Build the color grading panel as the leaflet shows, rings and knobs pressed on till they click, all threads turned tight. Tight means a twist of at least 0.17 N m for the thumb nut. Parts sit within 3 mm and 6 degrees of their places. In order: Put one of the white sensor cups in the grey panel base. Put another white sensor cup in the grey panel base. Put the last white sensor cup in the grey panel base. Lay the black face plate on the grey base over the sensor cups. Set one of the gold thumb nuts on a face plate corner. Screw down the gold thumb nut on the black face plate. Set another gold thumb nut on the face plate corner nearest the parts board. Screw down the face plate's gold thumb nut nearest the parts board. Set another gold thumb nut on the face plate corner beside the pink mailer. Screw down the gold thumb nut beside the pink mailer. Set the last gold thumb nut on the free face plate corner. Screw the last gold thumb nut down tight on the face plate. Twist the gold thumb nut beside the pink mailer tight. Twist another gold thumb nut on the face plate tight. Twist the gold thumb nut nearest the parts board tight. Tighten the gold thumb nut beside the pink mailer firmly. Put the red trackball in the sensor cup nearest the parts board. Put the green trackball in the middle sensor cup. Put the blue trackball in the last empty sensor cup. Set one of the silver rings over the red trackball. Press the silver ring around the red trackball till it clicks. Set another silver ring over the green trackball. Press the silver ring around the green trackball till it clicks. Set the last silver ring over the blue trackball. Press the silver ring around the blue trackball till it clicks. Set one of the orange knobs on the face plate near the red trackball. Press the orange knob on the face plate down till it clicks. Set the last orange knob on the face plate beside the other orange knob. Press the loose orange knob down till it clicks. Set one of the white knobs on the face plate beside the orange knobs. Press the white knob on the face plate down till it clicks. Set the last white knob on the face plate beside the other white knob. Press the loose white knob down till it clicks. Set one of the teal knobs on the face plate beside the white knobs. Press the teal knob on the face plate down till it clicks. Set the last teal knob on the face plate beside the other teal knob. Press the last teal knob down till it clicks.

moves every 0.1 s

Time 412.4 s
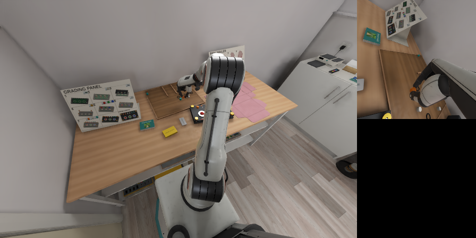C552 R514656433501599514409495541003t521550677i522584678m510564592r485560582l469558574e532548324

R553500482499503500500
R553501483499503500500
R553502482499503499500
R548505483499503499500
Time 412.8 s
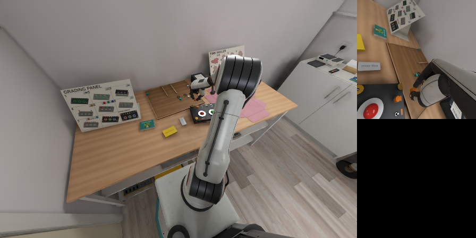C552 R537657426501599514411495545003t521550677i522584678m510564592r485560582l469558574e540546320

R542509485499504499500
R528511490
R515510495499502499500
R505506498
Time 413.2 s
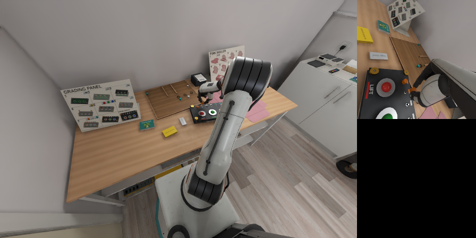C552 R550661421502599513413495549003t521550677i522584678m510564592r485560582l469558574e545547319

R501502499
hold
hold
hold
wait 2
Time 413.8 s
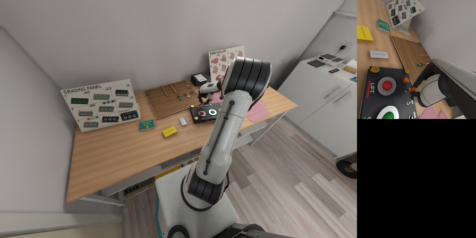C552 R551662421503599513413496549003t521550677i522584678m510564592r485560582l469558574e545547319

R498499499
hold
hold
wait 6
R500499498
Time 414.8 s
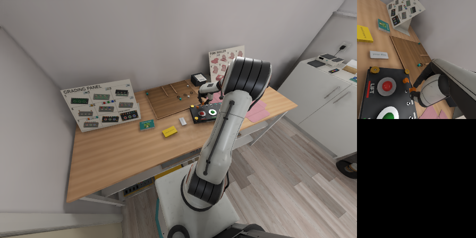C552 R550662421503599513413496549003t521550677i522584678m510564592r485560582l469558574e545547319

R499500497
R499501496
R499502495
R499502495
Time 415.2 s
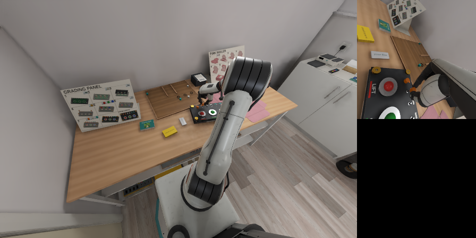C552 R550663420503599513413496549003t521550677i522584678m510564592r485560582l469558574e545547319

R499502495
R499502495
R499502495
hold
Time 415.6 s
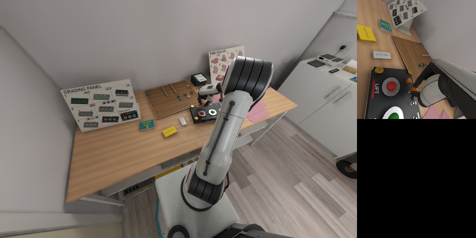C552 R550664418503599513413496549003t521550677i522584678m510564592r485560582l469558574e544546318

R499501499
R499501500
R499502501
R499502501
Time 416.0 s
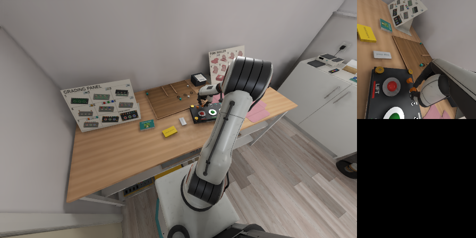C552 R549665418503599513413496549003t521550677i522584678m510564592r485560582l469558574e545547319

R499503500
R500504499
R500505498
R500504499
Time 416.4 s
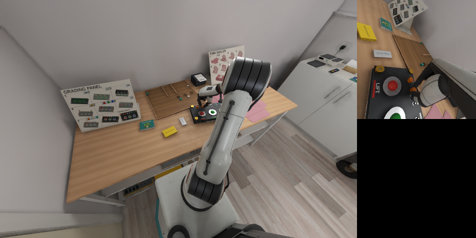C552 R549667418503599513413496549003t521549677i522584678m510564592r485560582l469558574e545548319

hold
hold
hold
Rt501506498i501494498
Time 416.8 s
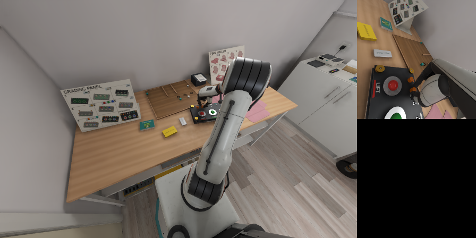C552 R549667419503599513413496549003t521550677i522584678m510564592r485560582l469558574e545548320

Rt500503499i500498499
Rt500499500i500501500
Rt500499500i500501500
Rt500498500i500502500
Rt500498500i499502500
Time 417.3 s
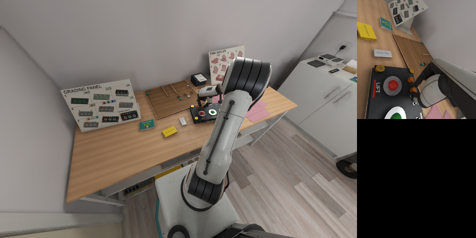C552 R549668418503599513413496549006t521547677i522586678m510564592r485560582l469558574e545548320

Rt500496500i499504500m500500501r500500501l500500501
Rt500491500i499509500m500499507r500500504l500500504
Rt500489500i499510500m499500506r500500505l500499505
Ri500507500m499502505r500500505l500500504
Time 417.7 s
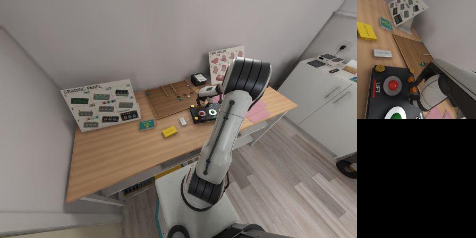C552 R549668419503599513413496549021t521537677i521596678m509563598r485560587l468557579e545548320

Rm500498506l502497505
Rm500498506r500500503l502498504
Rm500499505r500500503l501499504
R500495499
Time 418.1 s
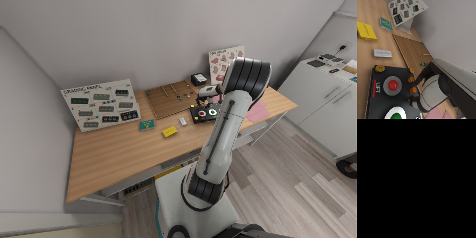C552 R549667418503599513413496549024t521535677i522598678m509562604r486559591l470556584e545548320

R499491499r500499502
R498489502495500501500
R496491506488500503500r500499501
R491494509489500502500r500499501
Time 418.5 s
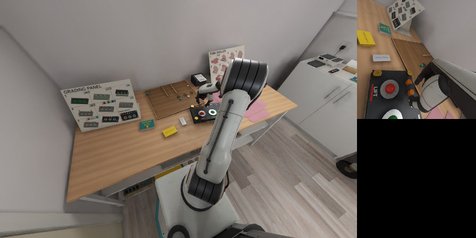C552 R548664420500600503413499549024t521535677i522598678m509562605r486558592l469556585e545549322

R485498509r500499501
R483499507499500500500r500499501
R487500506
R493504504
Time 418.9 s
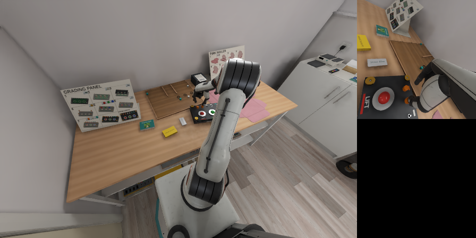C552 R542664423500600500413500549024t521535677i522598678m509562605r486557594l469556585e543551325

R497509500
R499511498
R499514498
R499517498t500501500
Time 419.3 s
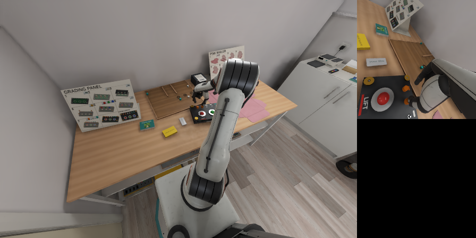C552 R542665424502600500413502549024t522534676i522598678m509562605r486557594l469556585e543552327

R500520498
R499520498t499502501
R499520498
hold
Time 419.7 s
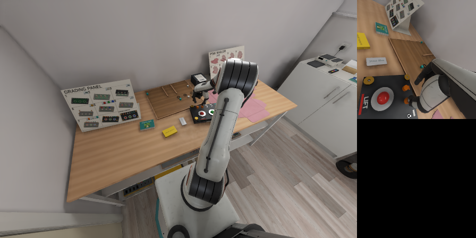C552 R542665425503600499413503550023t523535676i522598678m509562605r486557594l469556585e543552327

R499520497
Rt498501501
hold
Rt497501501
R499510499501499503500
R499496501501500501500
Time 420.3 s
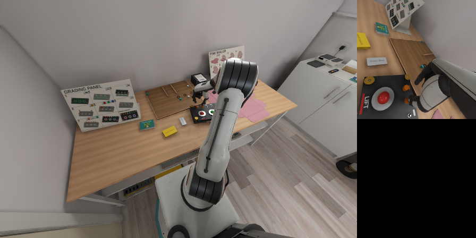C552 R542665424504600498413505549023t522536677i522598678m509562605r486557594l469556585e542552327

R494484511502499501500t498500501
R488477523502498502500
R482481533501496502500t501499500
R478490541501495502500t502499499
